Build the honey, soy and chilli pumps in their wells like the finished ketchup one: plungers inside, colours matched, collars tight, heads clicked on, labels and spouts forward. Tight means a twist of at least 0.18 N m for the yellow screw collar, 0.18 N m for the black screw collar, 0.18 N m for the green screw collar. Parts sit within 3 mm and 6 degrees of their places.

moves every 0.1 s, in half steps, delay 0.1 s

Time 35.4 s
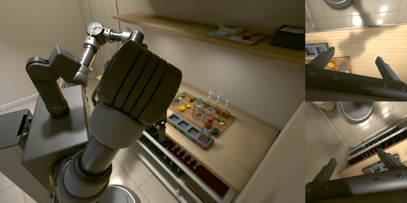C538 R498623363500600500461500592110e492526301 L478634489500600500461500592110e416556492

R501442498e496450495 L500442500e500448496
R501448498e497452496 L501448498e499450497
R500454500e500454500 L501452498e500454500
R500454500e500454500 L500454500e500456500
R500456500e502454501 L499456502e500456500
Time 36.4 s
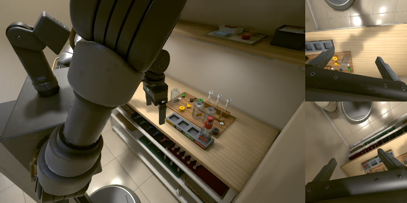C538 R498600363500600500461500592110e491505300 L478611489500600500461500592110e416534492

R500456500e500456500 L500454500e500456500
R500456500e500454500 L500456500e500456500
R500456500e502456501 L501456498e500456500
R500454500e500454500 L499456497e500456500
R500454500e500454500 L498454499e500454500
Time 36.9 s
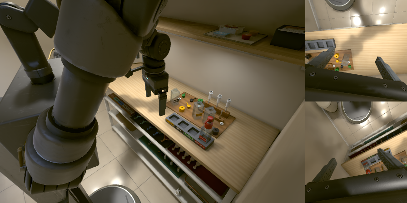C538 R498588363500600500461500592110e491492301 L478599489500600500461500592110e416521492

R500456500e500454500 L500456500e499456502
R498464499e505458503 L500464500e501458503
R498476499e507466504 L500474500e501468503
R500488500e505482503
Re500494500 L500496500
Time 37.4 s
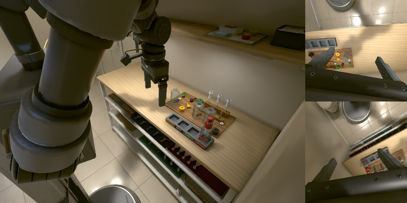C538 R497579363500600500461500592110e492484301 L478591489500600500461500592110e416513492

hold
hold
hold
E499500
E486493
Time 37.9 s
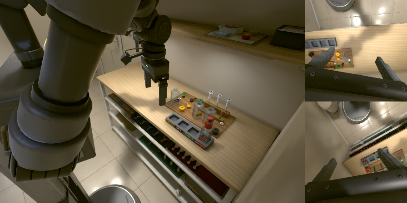C538 R498579363500600500461500592110e492483301 L478590489500600500461500592110e416513493

E459478
E424460
E395444
E380437
E382438
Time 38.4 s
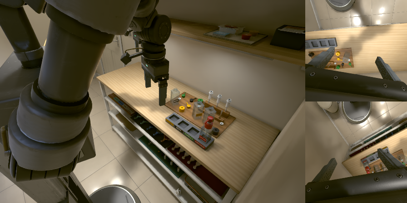C538 R498579363500600500461500592110e492483301 L478590489500600500461500592110e416513492

E403449
E437467
hold
hold
hold
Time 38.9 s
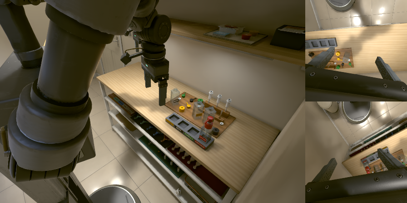C538 R498579363500600500461500592110e492483301 L478590489500600500461500592110e416513492

hold
hold
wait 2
B501500496
B502500488
B503500477
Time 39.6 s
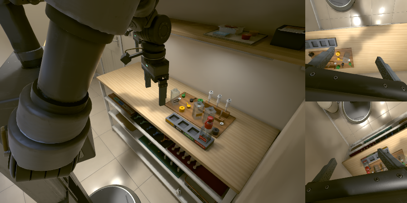C538 R498579362500600500461500592110e491483300 L479590489500600500462500592110e419513492

R503500497 L503500497 B504500467
B505500458
L505498494 B506500450
R501500496 B508500442
B509499435
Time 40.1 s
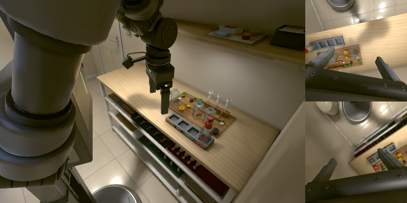C538 R501579351500600500473500596110e487483291 L498590479500600500473500596110e437513490

R501500497 L502500499 B509499430
B510499425
L501500497 B510499422
B511499419
R498500497 B511499418
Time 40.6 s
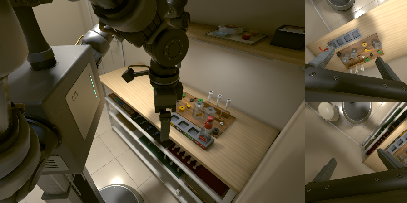C538 R502579326500600500499500600110e473483271 L533590450500600500500500600110e478513477

B511499417
B510499419
L499498499 B510499421
B510499425
B510499431
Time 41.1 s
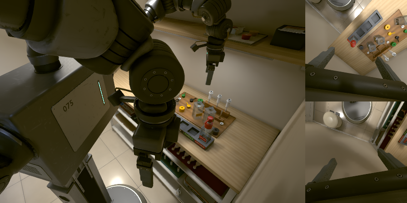C538 R495579296500600500532500595110e447483253 L565590403500600500532500595110e525513443

B509499435
L499500502 B507499443
L498500504 B506499449
R498498504 B506499458
B505500467
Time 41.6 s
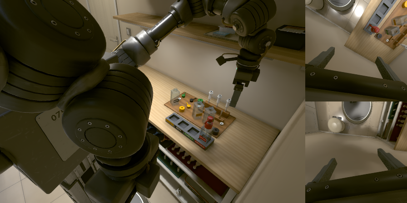C538 R486579279500600500551500586110e432483247 L576590370500600500551500586110e542513421

L499500504 B503500476
R501500503 L501500504 B501500485
R501500504 L500500506 B500500493
B497500494
B491500487
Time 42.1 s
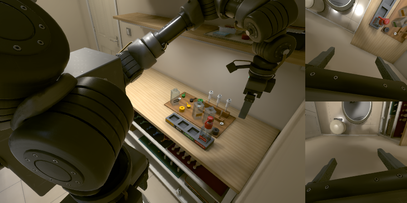C538 R481579273500600500557500582110e426483246 L578590357500600500558500582110e549513411

L497498501 B485500477
L494496498 B479500467
B474501458
R492498498 L492496498 B469501450
B465502444
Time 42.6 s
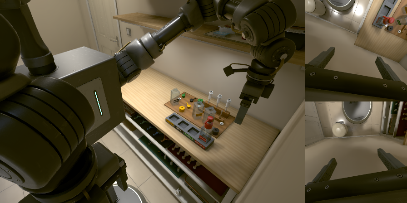C538 R468579274500600500564500576110e410483251 L572590348500600500565500576110e547513405

B460502437
L500500502 B456503431
R496498504 B454503428
B450504422
B448504419
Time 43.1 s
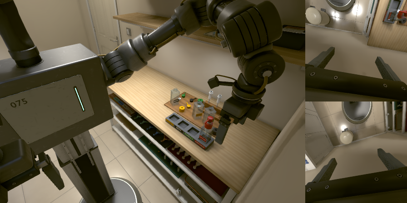C538 R429579280500600500582500557110e363483276 L549590325500600500582500557110e538513384

L498498500 B446504417
B446505417
B445505416
R503500503 B445505417
B447505420
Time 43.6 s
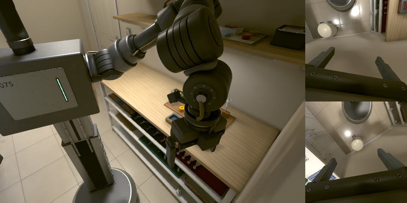C538 R386579301500600500596500529110e322483318 L513590306500600500596500529110e522513365

L501500504 B449505422
B449504425
B452504430
B455504433
B460503439
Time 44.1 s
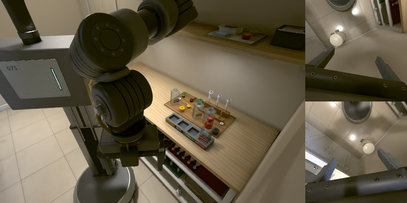C538 R356579328500600500600500503110e301483356 L481590300500600500600500503110e507513356

B464503447
L505502496 B468502453
B472502459
R504500496 L504502499 B478502468
B483501475
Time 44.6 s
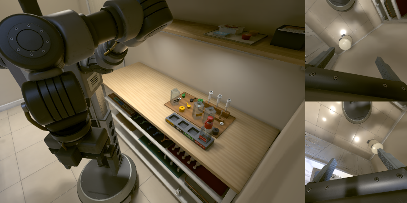C538 R339579356500600500598500482110e290483396 L455590302500600500598500481110e491513350

B489501485
L503502497 B495501492
L504502495 B499501500
B499501509
B498501520
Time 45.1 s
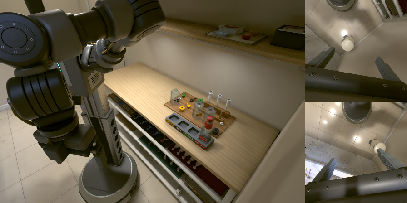C538 R337579361500600500598500479110e290483401 L451590304500600500598500478110e490513351

B497501531
R506498505 L505498507 B495501542
B494501551
B493501561
L504500502 B492501568
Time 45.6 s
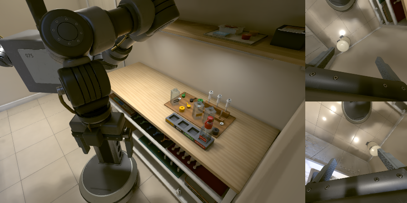C538 R350579357500600500600500493110e300483389 L472590317500600500600500492110e505513373

B492501574
B491500579
B490500583
B490500585
B490500585
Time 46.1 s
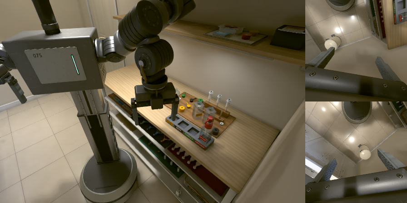C538 R376579356500600500598500520110e319483373 L504590350500600500598500520110e521513415

B490500585
B490500582
B491500579
B491500572
B492501567
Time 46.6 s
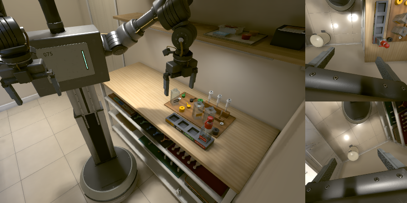C538 R400579362500600500589500545110e338483364 L525590389500600500590500544110e525513451

B493501559
L498500498 B494501549
B495501539
B496501528
L498498496 B497501517
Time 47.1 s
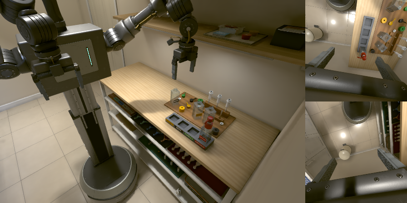C538 R418579371500600500578500562110e357483359 L534590424500600500578500562110e521513485

R496500496 L496498494
hold
L498500496
hold
hold
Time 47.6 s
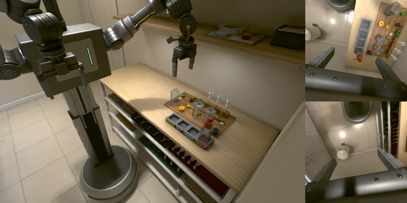C538 R419579371500600500577500564110e358483359 L534590426500600500577500564110e520513486

hold
B500500500
L500500498
L498504492500504498500
L499510482498508496500
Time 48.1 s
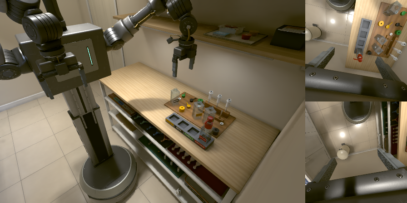C538 R419579371500600500577500564110e358483359 L534590426500600500577500564110e520513486

L498516470496514494500e509514480
L496524456494520494500e512522473
L493532442492526492500e514528463
L490540427491530489500e515534455
L483544415489534487500e517542449
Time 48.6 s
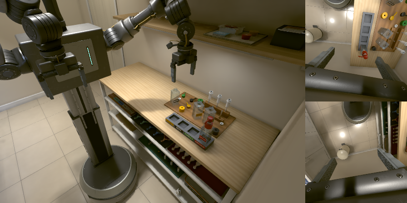C538 R419579371500600500577500564110e358484359 L534595418505600497585498553110e522516481

L473550404487536487500e519550445
L462554394483540487500e519560441
L452558385477542489500e519572441
L443558381472542490500e517582441
L431556378470540492500e513588441
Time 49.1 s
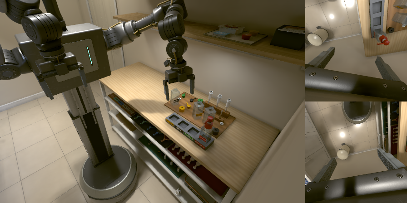C538 R419579371500600500577500564110e358483359 L525609391512597479597493521110e527533463

L421552377466536492500e509598440
L413548379462532494500e507610446
L410540385460526496500e503620452
L410532393460520500500e496624460
L417522405460514500500e490626465
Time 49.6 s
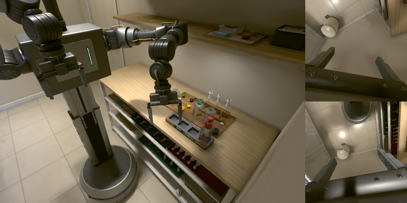C538 R419579371500600500577500564110e358483359 L507620365508588453599490498110e528554452

L426516418460506502500e485628475
L440510431462498504500e481628485
L457508444464490504500e474628493
L474504457468484504500e468622498
L490508471474478505500e468616506
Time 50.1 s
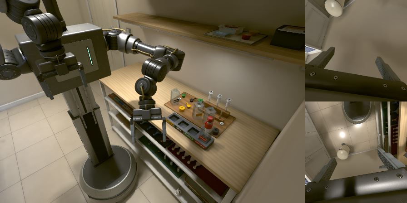C538 R419579371500600500577500564110e358483359 L491624345505569428600491498110e523584445

L503512484480476505500e463608510
L514516495484474505500e461600516
L522522505490472505500e461590518
L525524511494472506500e463578518
L527526516496476506500e465568520
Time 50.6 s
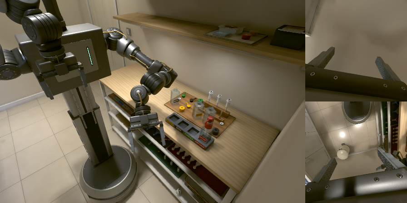C538 R419579371500600500577500564110e358483359 L493628342520557420598497521110e513613448

L527526518498478504500e469558520
L523522517500482502500e473544517
L517518515500486502500e479532513
L511512513500490502500e487520509
L506508506e492512506
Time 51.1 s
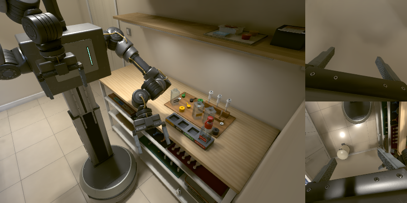C538 R419579371500600500577500564110e358483359 L498633345529557423593500536110e507622452

L502502502e496504502
Le498500500
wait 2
E505501
E522505
E548512
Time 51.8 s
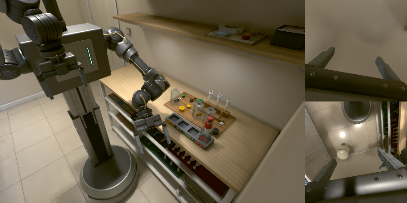C538 R419579371500600500577500564110e358483359 L499634346531557424593500538110e506624452

E580520
E609528
E634534
E652539
E662541
